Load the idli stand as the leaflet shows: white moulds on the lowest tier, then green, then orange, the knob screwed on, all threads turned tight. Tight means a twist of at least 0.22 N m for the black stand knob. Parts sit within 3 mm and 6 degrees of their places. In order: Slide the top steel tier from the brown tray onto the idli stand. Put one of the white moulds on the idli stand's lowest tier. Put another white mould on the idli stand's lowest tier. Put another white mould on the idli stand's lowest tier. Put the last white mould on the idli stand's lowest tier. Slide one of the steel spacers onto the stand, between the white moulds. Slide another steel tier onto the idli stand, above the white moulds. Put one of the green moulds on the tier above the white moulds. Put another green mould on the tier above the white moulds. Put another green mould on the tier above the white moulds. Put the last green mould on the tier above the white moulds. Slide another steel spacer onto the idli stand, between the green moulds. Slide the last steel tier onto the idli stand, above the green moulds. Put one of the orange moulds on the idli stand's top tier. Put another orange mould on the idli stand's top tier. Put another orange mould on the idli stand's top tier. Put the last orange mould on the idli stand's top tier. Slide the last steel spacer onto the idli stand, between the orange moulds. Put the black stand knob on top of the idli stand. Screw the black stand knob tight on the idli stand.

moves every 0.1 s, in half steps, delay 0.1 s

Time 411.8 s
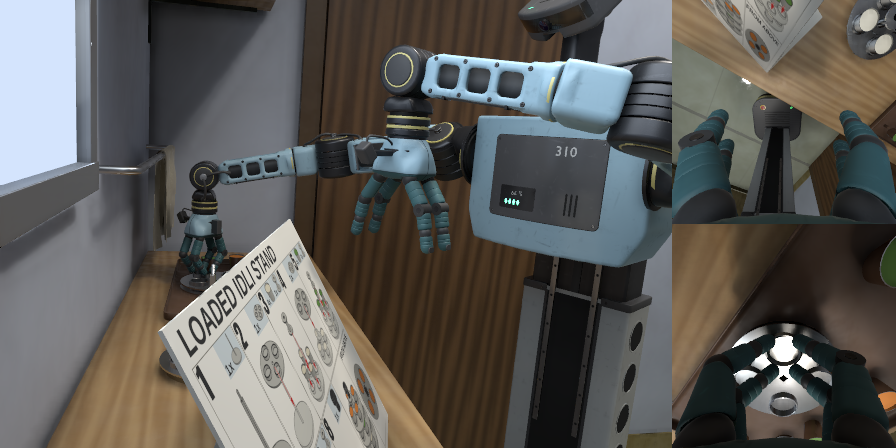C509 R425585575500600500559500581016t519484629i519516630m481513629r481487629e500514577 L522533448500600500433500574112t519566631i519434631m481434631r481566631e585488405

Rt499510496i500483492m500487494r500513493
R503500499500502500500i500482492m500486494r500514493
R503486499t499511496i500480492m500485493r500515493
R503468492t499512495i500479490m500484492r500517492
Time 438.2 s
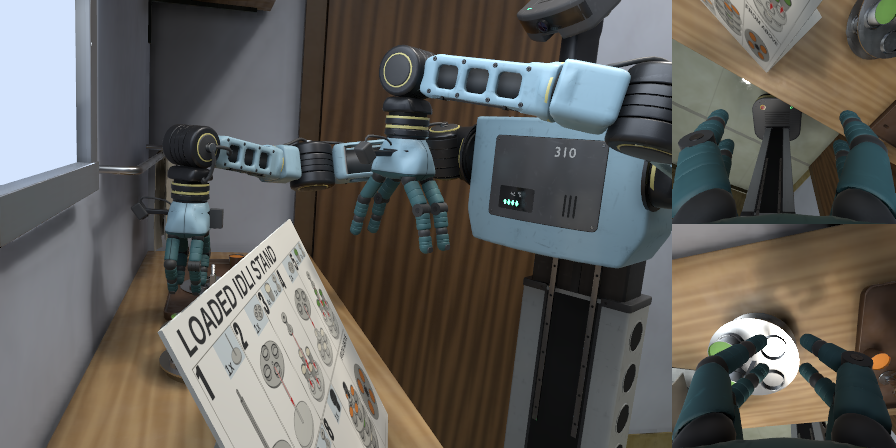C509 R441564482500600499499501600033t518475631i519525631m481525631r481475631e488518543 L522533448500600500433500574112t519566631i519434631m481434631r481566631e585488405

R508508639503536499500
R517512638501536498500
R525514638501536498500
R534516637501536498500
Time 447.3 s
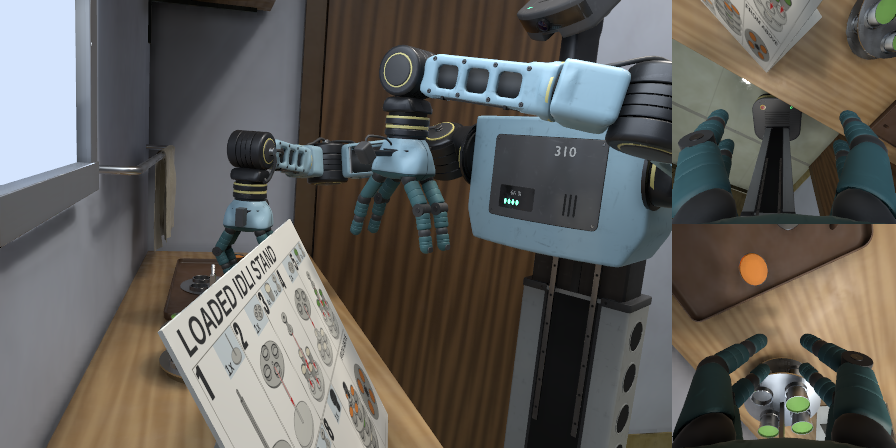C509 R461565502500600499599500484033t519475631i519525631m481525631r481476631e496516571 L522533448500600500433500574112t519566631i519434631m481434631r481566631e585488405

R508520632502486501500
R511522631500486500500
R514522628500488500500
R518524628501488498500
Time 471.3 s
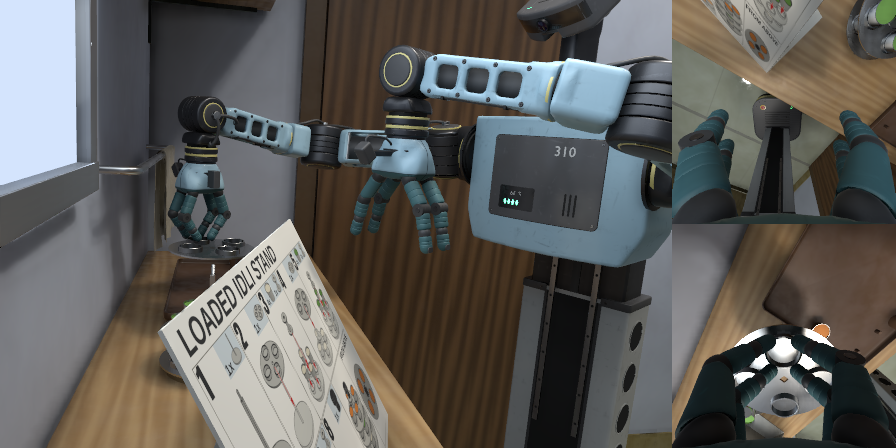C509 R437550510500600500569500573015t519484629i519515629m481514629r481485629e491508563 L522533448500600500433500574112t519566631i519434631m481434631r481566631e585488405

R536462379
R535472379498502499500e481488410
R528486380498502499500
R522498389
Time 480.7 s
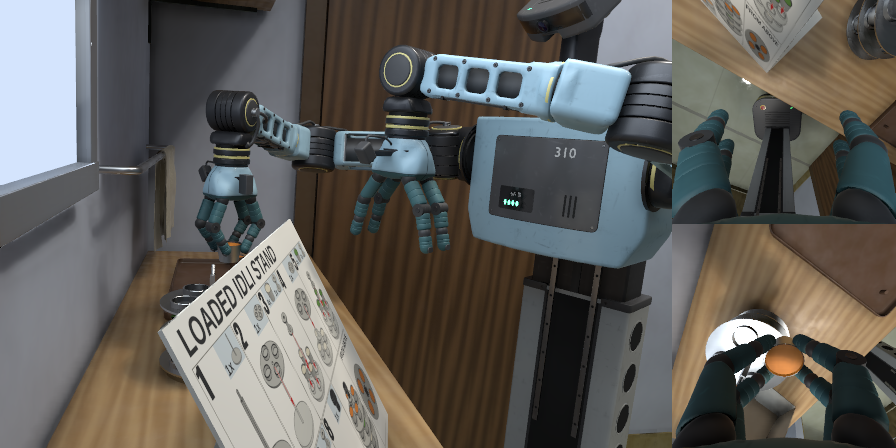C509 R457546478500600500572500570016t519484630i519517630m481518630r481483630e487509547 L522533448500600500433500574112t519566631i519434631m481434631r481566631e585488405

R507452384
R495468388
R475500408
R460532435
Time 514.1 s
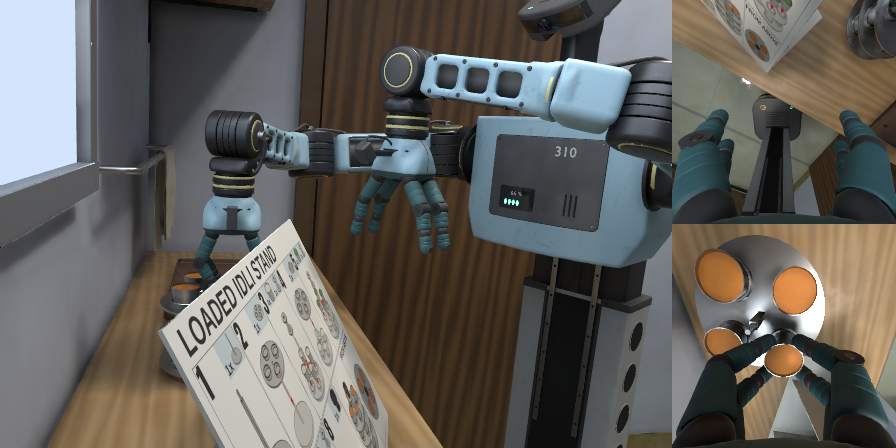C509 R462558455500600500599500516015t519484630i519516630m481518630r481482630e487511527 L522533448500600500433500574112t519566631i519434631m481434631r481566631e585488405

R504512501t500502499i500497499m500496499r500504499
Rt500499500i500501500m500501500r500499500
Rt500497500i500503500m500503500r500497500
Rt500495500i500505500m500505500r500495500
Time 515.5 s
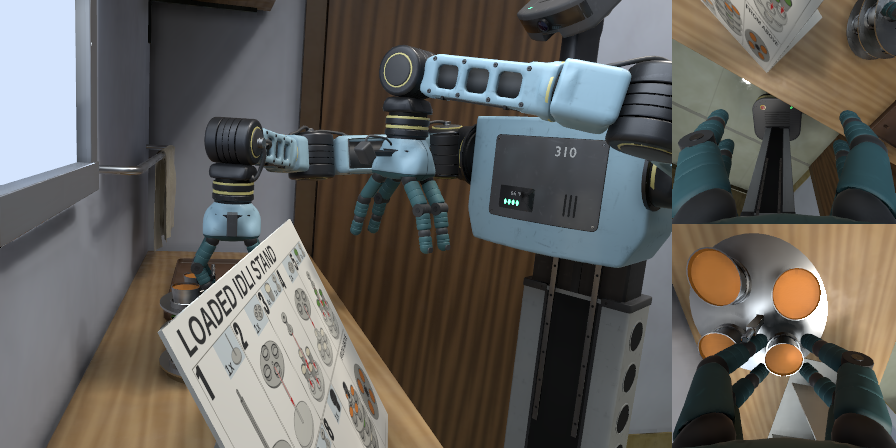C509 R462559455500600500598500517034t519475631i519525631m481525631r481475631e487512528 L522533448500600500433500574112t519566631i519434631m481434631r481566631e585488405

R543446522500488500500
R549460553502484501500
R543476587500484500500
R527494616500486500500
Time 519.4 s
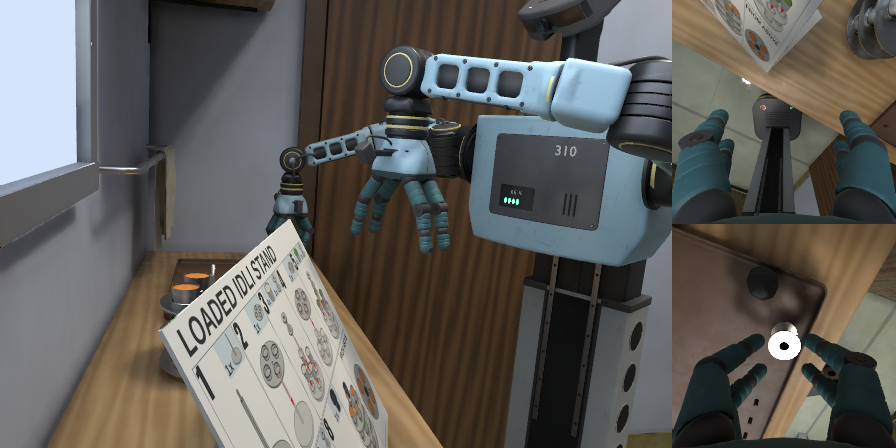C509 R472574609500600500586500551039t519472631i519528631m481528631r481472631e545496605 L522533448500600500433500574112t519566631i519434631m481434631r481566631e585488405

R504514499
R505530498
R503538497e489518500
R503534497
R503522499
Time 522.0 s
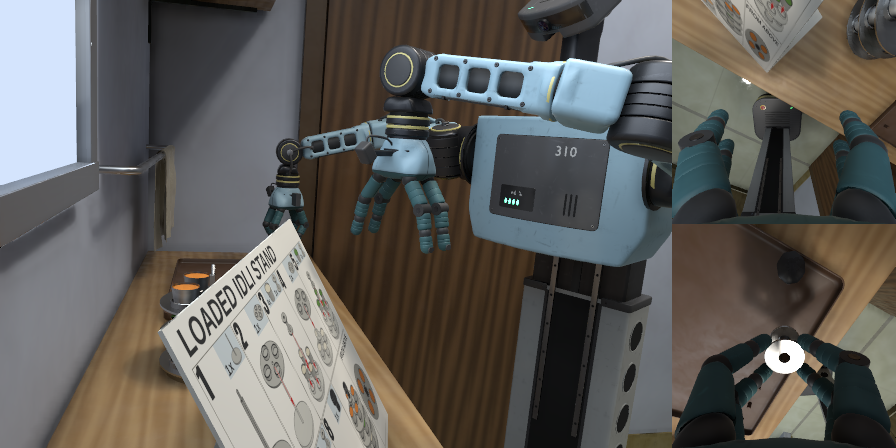C509 R469568600500600500577500564026t519480631i519522631m481522631r481479631e544495605 L522533448500600500433500574112t519566631i519434631m481434631r481566631e585488405

R461456378500458500500
R464458375500460500500i500494498
R466460373497460501500
R469464372497460501500
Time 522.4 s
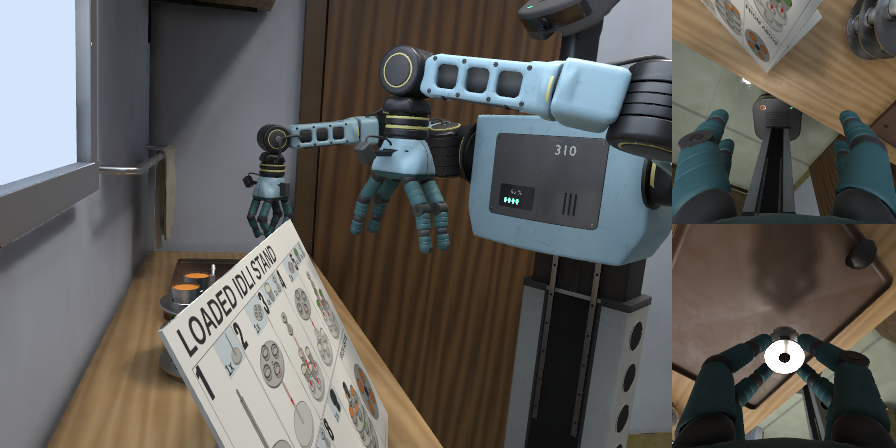C509 R461560579500600501558499581026t519480631i519522631m481522631r481479631e535496603 L522533448500600500433500574112t519566631i519434631m481434631r481566631e585488405

R471466371497458501500
R474466370500458500500e422528464
R476464370500458500500
R478464369500458500500
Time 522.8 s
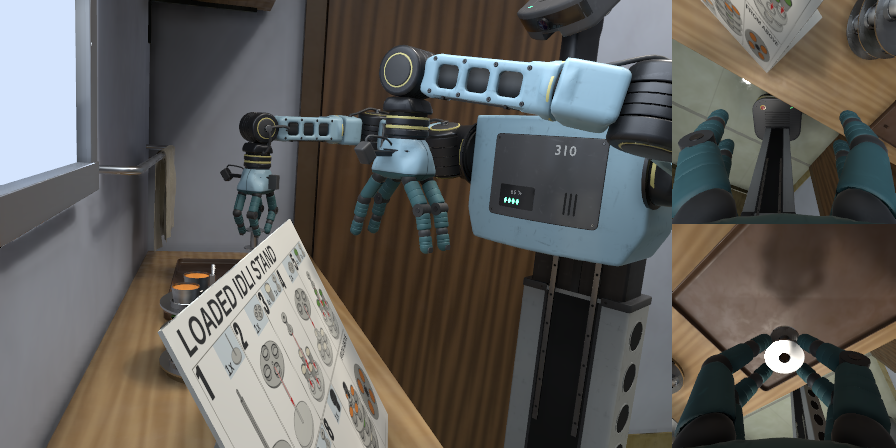C509 R455554553500600501533499594026t519480631i519522631m481522631r481479631e519500596 L522533448500600500433500574112t519566631i519434631m481434631r481566631e585488405

R483466369497456501500
R488468366497456501500
R492468368497456501500
R494468368500456500500
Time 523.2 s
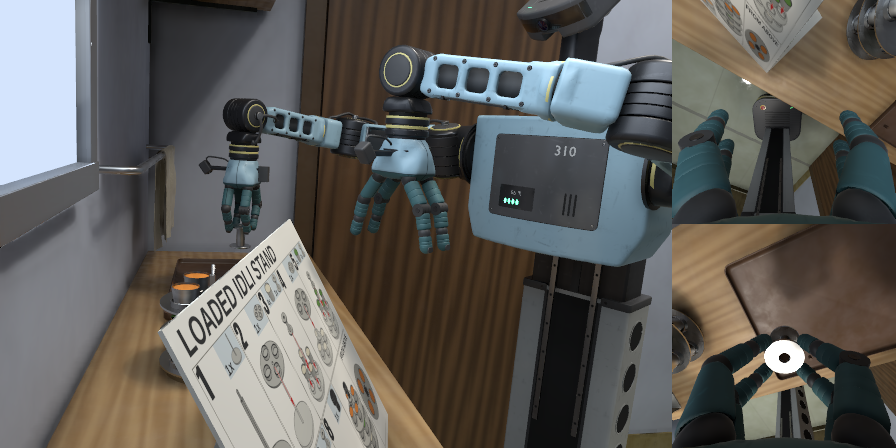C509 R452548530500600500507500600026t519480631i519522631m481522631r481479631e505504584 L522533448500600500433500574112t519566631i519434631m481434631r481566631e585488405

R496468367500454500500
R499470366500454500500
R503470365499454502500
R506472364499454502500
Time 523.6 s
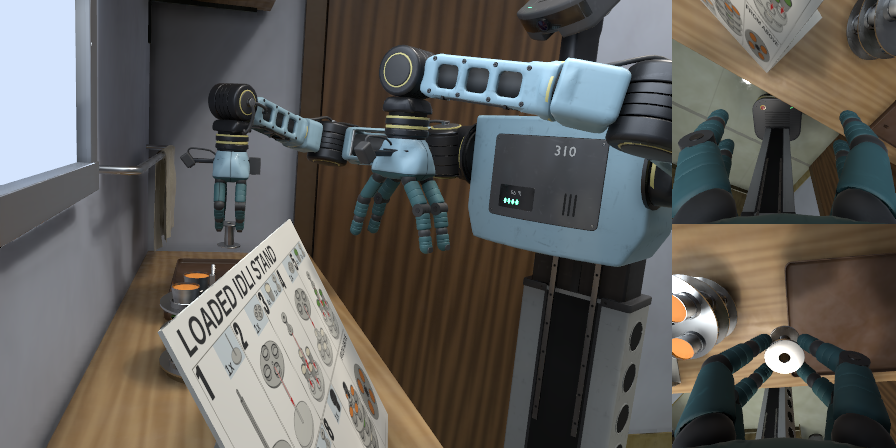C509 R451543506501600501479499598026t519480631i519522631m481522631r481479631e493507567 L522533448500600500433500574112t519566631i519434631m481434631r481566631e585488405

R510474365497454501500
R511476366497456501500
R513480367499456502500
R514484371499456502500
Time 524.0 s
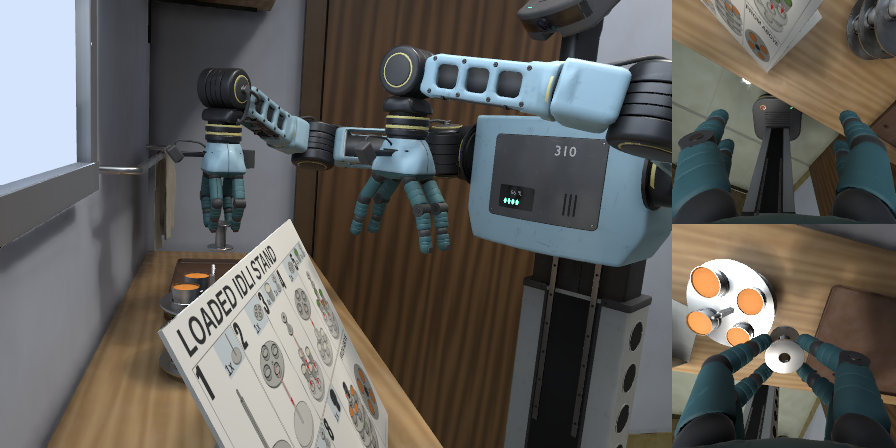C509 R452540485501600500456500590026t519480631i519522631m481522631r481479631e488507552 L522533448500600500433500574112t519566631i519434631m481434631r481566631e585488405

R514490382499458502500
R514498407497464501500
R509504438497474501500
R505506468497484501500
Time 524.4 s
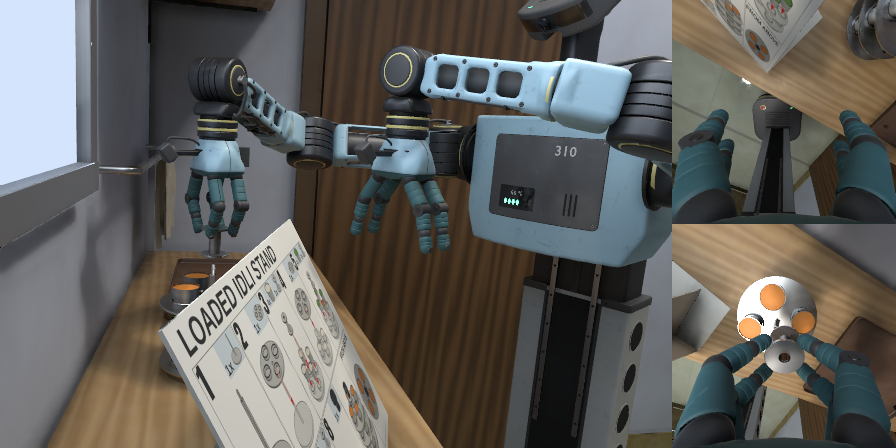C509 R454539465501600501434500575026t519480631i519522631m481522631r481479631e487506530 L522533448500600500433500574112t519566631i519434631m481434631r481566631e585488405

hold
R503500499499498502500
R504498501
hold
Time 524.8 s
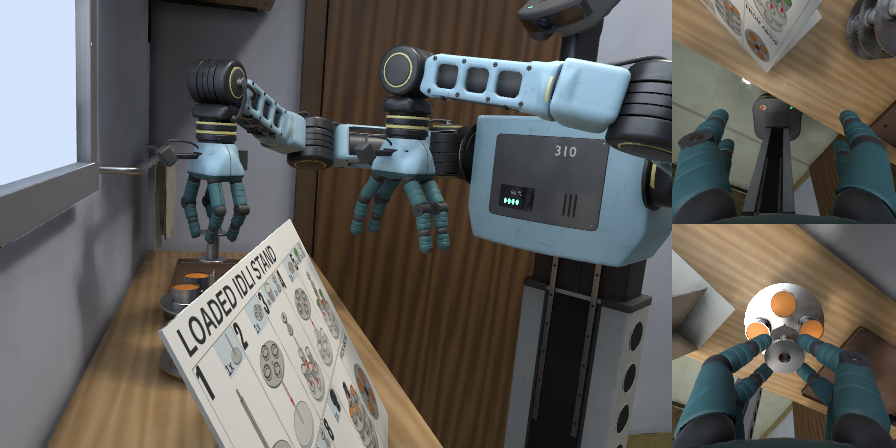C509 R454539463500600500432500573026t519480631i519522631m481522631r481479631e487506529 L522533448500600500433500574112t519566631i519434631m481434631r481566631e585488405

hold
hold
R504498501501500498500
R504500501501500496500
R504508501
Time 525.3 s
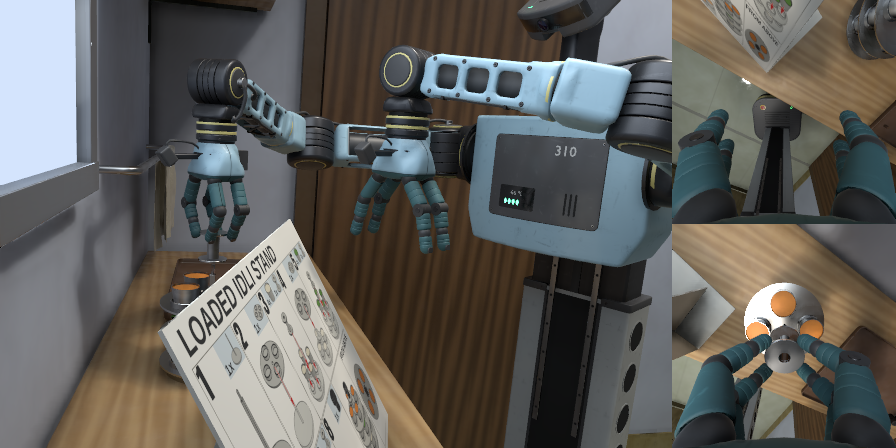C509 R454539463501600500432500573026t519480631i519522631m481522631r481479631e487506529 L522533448500600500433500574112t519566631i519434631m481434631r481566631e585488405

R504516499
R504522499
R504526501
R502528501
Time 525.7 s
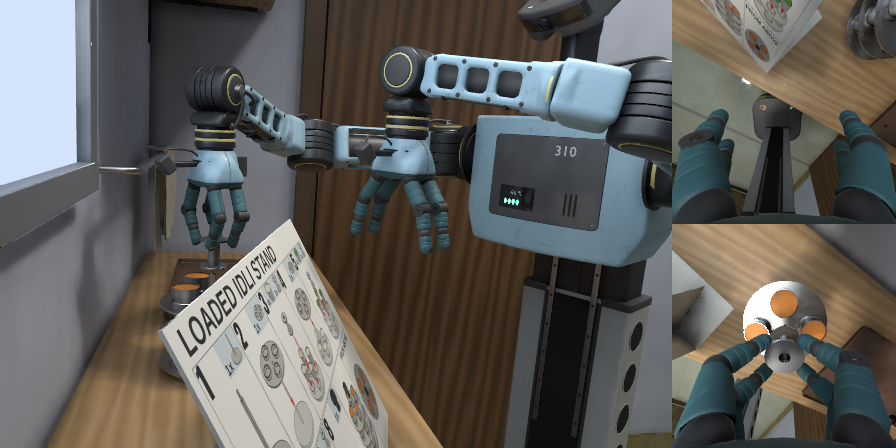C509 R454543463502600501432501573026t519480631i519522631m481522631r481479631e487507529 L522533448500600500433500574112t519566631i519434631m481434631r481566631e585488405

R502534501
R504546499
R504556499
R504550501
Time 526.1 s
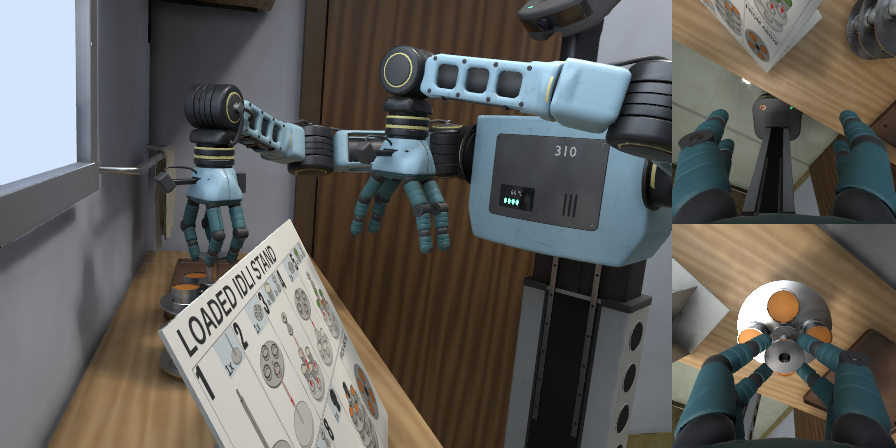C509 R454551463502600501432501573026t519480631i519522631m481522631r481479631e487510530 L522533448500600500433500574112t519566631i519434631m481434631r481566631e585488405

R502534501
R504516501i499495499m499495498r499506498
hold
hold
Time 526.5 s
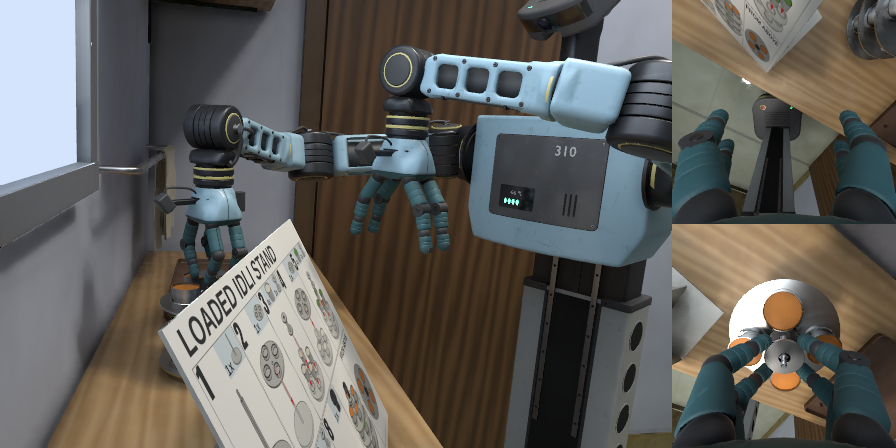C509 R454556463502600501432501573026t519480631i519522631m481521630r481480631e487512531 L522533448500600500433500574112t519566631i519434631m481434631r481566631e585488405

hold
Ri499496499m499497499r499504499
Rt500501500i500499500m500499500r500501500
Rt500499500i500501500m500501500r500499500
Rt500496500i500503500m500503500r500497500
Rt500495500i500505500m500505500r500495500
Rt500493500i500506500m500507501r500493500
Rt500495500i500503500m500503501r500495500
Rt500498500
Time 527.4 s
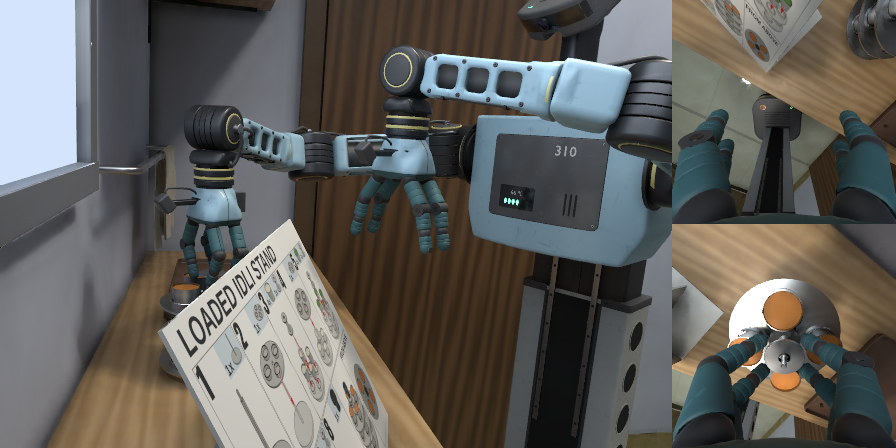C509 R454556463502600501432501573038t519473631i519528631m481527631r481474631e487512531 L522533448500600500433500574112t519566631i519434631m481434631r481566631e585488405

hold
hold
R501474503
R500452511t500501500i500499500m500499500r500501500
R496434537t500504499i500494499m500494499r500506499
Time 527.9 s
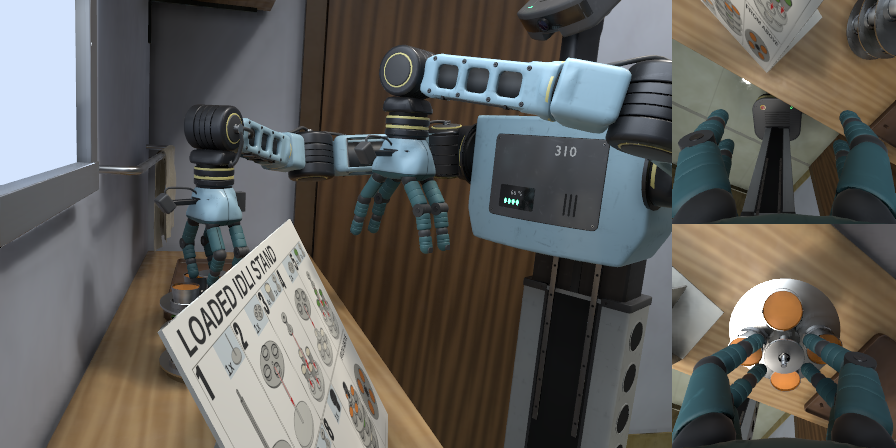C509 R454554463502600501432501573040t519472631i519528631m481527631r481472631e487511531 L522533448500600500433500574112t519566631i519434631m481434631r481566631e585488405

R490438569t500503500i500497500m500497500r500503500
R484454600500498500500t500504499i500495499m500495499r500505499
R479474620t500499500i500500501m500500501r500499500
R477492632t500500501i500501500m500501500r500500501
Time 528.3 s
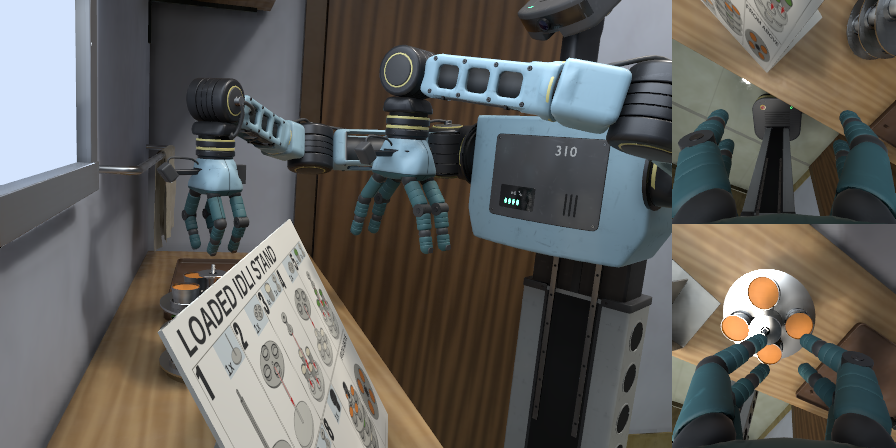C509 R452545473501600500432501573032t519476631i519524631m481524631r481476631e486508539 L522533448500600500433500574112t519566631i519434631m481434631r481566631e585488405

R476504634i500501500
R478512634
R480520635
R482524634502498501500t500500499
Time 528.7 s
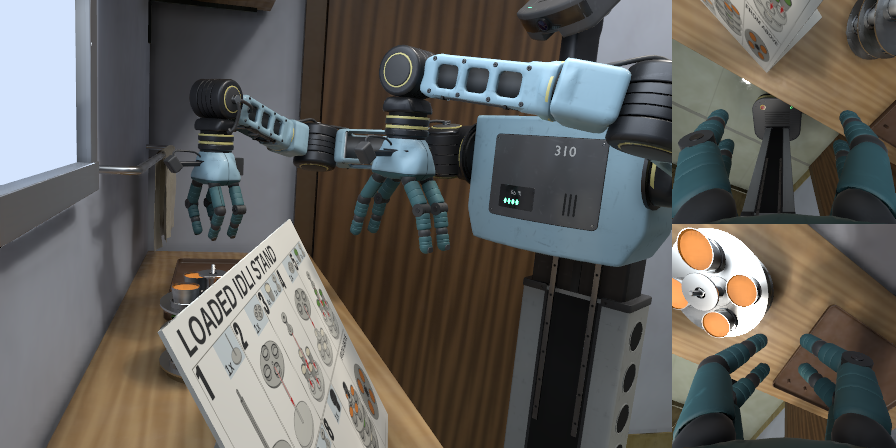C509 R447545496501600500431501573033t519475632i519524631m481524631r481476632e489508557 L522533448500600500433500574112t519566631i519434631m481434631r481566631e585488405

R482528634
R487530633
R489530632
R492532631r500500499
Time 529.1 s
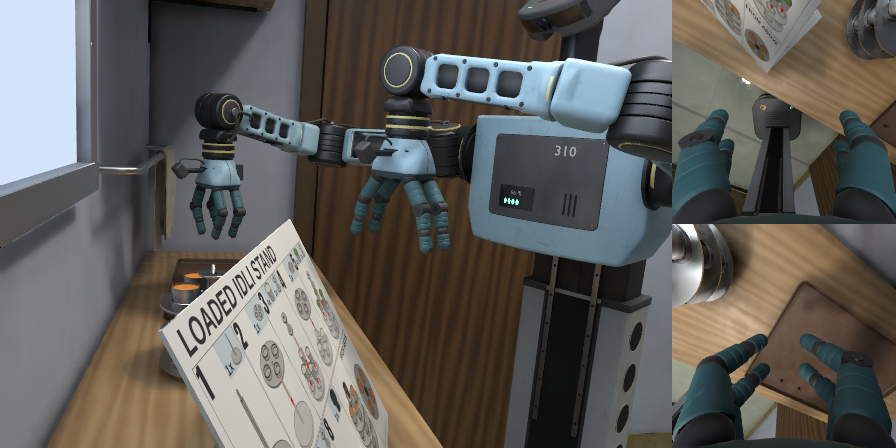C509 R443550523501600500431501572033t519475631i519524631m481525631r481476632e499507577 L522533448500600500433500574112t519566631i519434631m481434631r481566631e585488405

R496532630
R500534632
R503534630
R506534632e546484544
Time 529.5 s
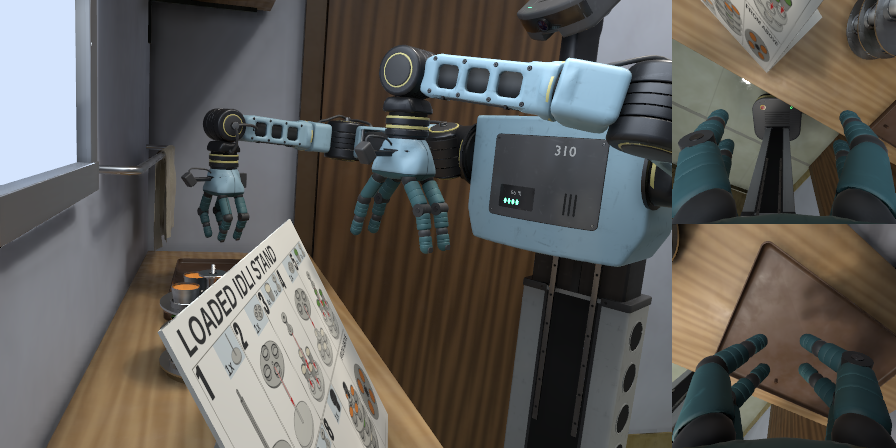C509 R442556543501600500430501572033t519475631i519524631m481525631r481476631e506504585 L522533448500600500433500574112t519566631i519434631m481434631r481566631e585488405

R511534631e547490540
R513532632500498500500e546488533
R517532631e542488530
R521532633
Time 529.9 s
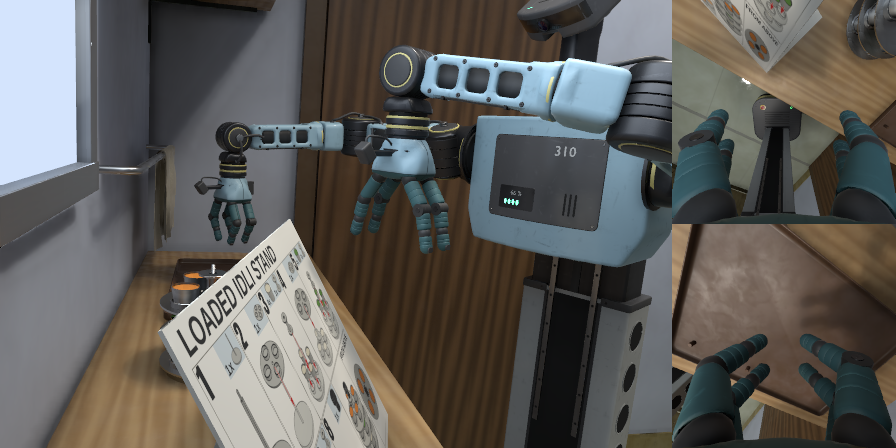C509 R443562566501600500430501572033t519475631i519524631m481525631r481476631e514501593 L522533448500600500433500574112t519566631i519434631m481434631r481566631e585488405

R524530630
R530532630501500503500
R533530628501498503500
R537528628
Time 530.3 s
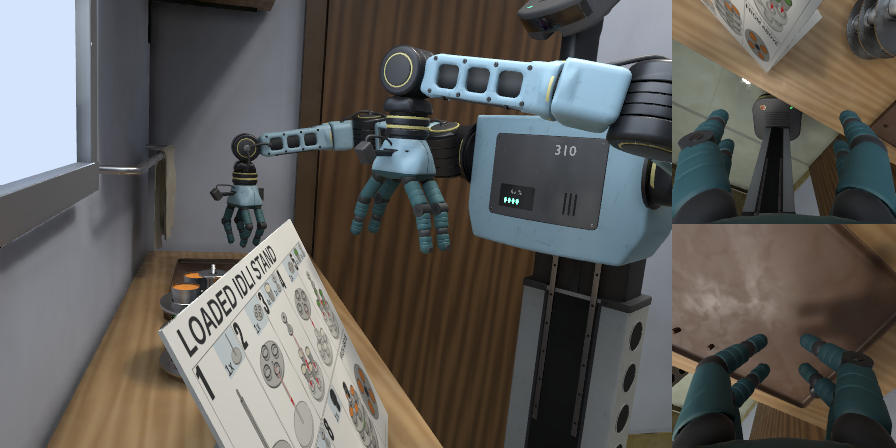C509 R447569592501600500430501571033t519475631i519524631m481525631r481476631e523498598 L522533448500600500433500574112t519566631i519434631m481434631r481566631e585488405

R540526627
R542526621501498503500
R541526612e514510507
R536524585e511516506
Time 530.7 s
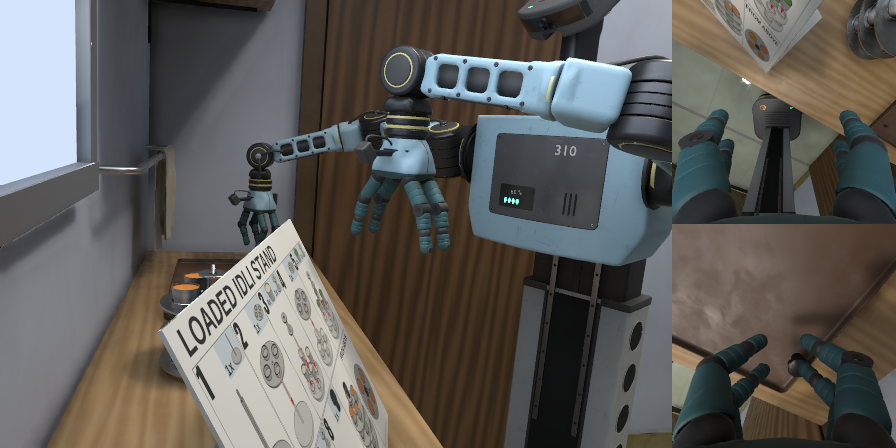C509 R454574614501600500429500570033t519475631i519524631m481525631r481476631e527498600 L522533448500600500433500574112t519566631i519434631m481434631r481566631e585488405

R526520558500498500500e504516501
R515512529500498500500
hold
hold
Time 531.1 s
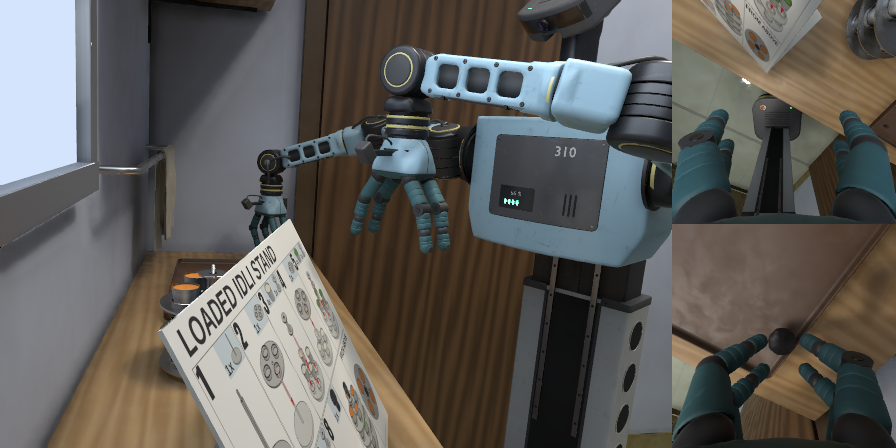C509 R458578624500600499428501569033t519475631i519524631m481525631r481476631e527500600 L522533448500600500433500574112t519566631i519434631m481434631r481566631e585488405

hold
hold
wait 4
R503514492500502500500
R503528486
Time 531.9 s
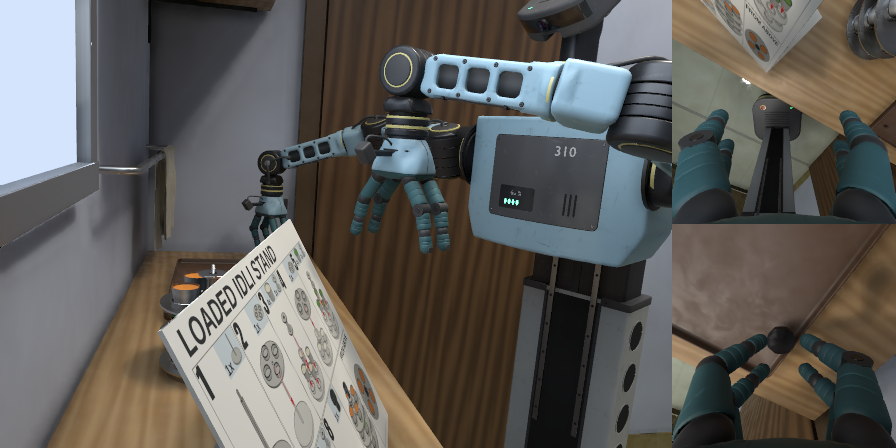C509 R458578624500600500428500569033t519475631i519524631m481525631r481476631e527500600 L522533448500600500433500574112t519566631i519434631m481434631r481566631e585488405

R500538487499502502500
R503536492
R503522497
hold
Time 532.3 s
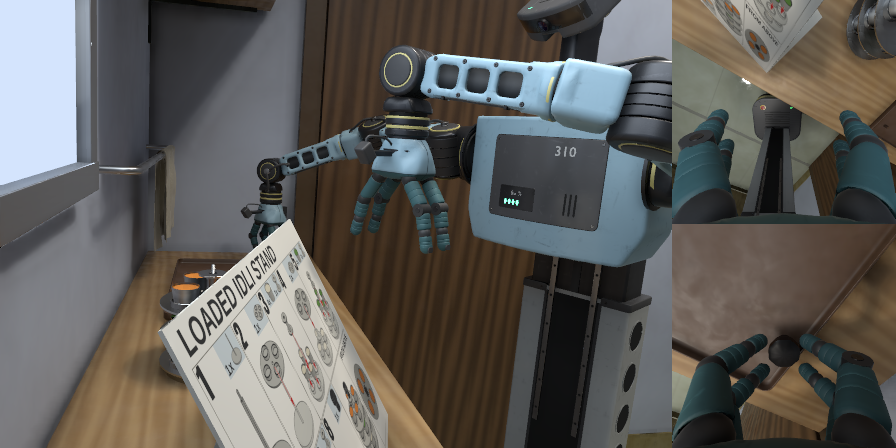C509 R458585622500600500429500570033t519475631i519524631m481525631r481476631e526502599 L522533448500600500433500574112t519566631i519434631m481434631r481566631e585488405

R503500499
Rt500505500i500495500m500495500r500505500
Rt500511500i500489500m500488500r500511500
Rt500504500i500497500m500497500r500503500
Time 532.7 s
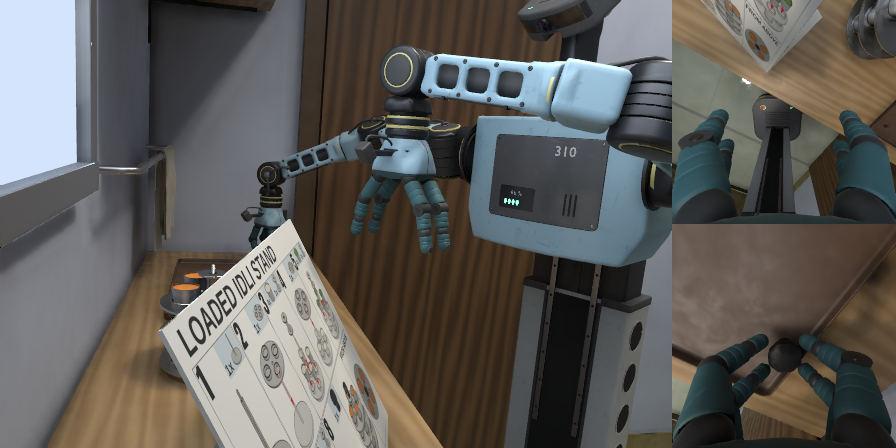C509 R458585622500600500429500570024t519480631i519520631m481520631r481480631e526502599 L522533448500600500433500574112t519566631i519434631m481434631r481566631e585488405

Rt500504499i500492498m500492498r500507498
Rt500509496i500485494m500485494r500515494
Rt500515494i500477490m500477490r500523490
Rm500481491
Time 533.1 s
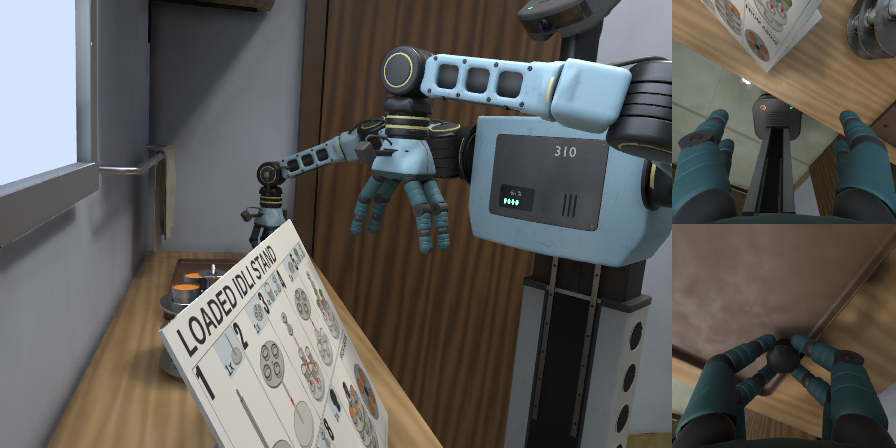C509 R458585622500600500429500570012t519486629i519514630m481512629r481486629e526502599 L522533448500600500433500574112t519566631i519434631m481434631r481566631e585488405

Rt499511496m500484493r500518493
Rm500486494r500516493
hold
Rr500517492
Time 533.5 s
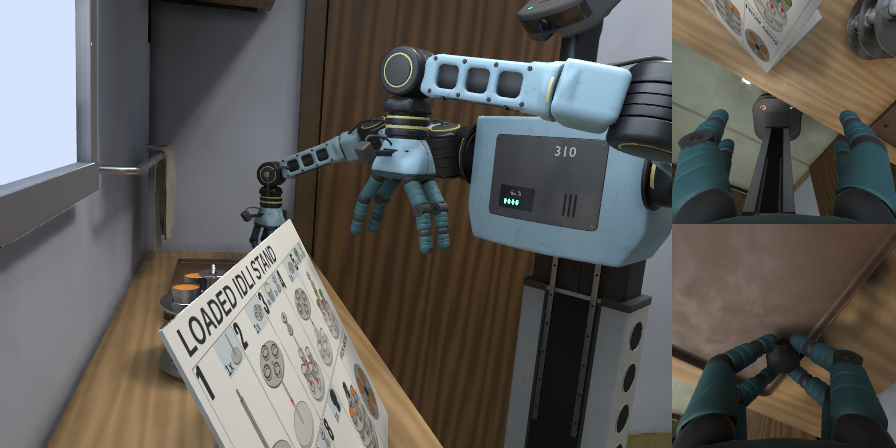C509 R458585622500600500429500570012t519486629i519514629m481512629r481487629e526502599 L522533448500600500433500574112t519566631i519434631m481434631r481566631e585488405

hold
R504494499
R504476501
R501456496
R495444473500492500500
R486444444500482500500
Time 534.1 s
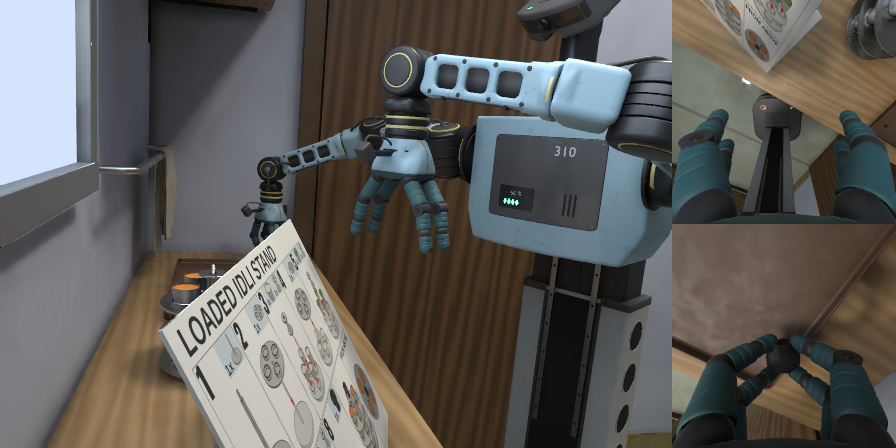C509 R457580621500600500428500569012t519486629i519514629m481512629r481487629e527500600 L522533448500600500433500574112t519566631i519434631m481434631r481566631e585488405

R476448413500474500500
R470454392500470500500
R469458379500468500500e484498492
R471462373500468500500e478504490
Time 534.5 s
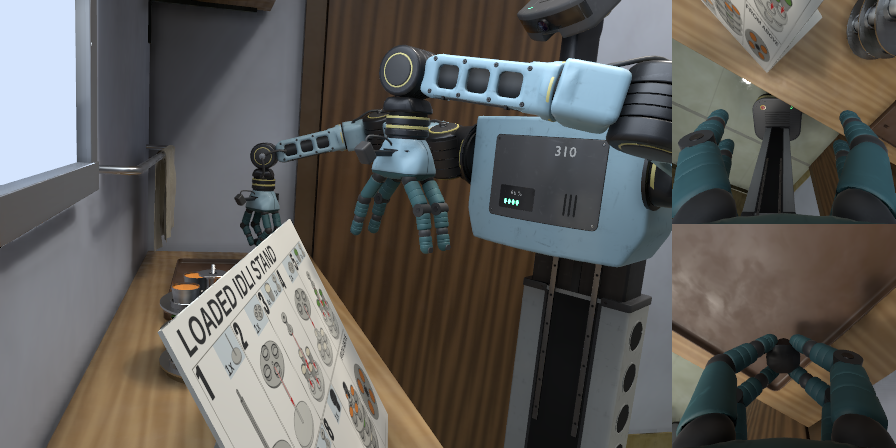C509 R453572607499600500419499558012t519486629i519514629m481512629r481487629e528497600 L522533448500600500433500574112t519566631i519434631m481434631r481566631e585488405

R474464370498468499500e471512487
R476466370498468499500
R478466369498466499500
R483466369500466500500
